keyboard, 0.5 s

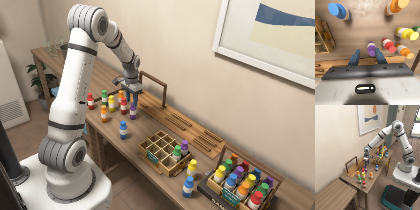R -94 669 955, 1 100 0, -70 1 72, 46. Base. Camera 793, 3 58 81, 100 -6 0

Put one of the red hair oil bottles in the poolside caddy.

> a49 f3 w64
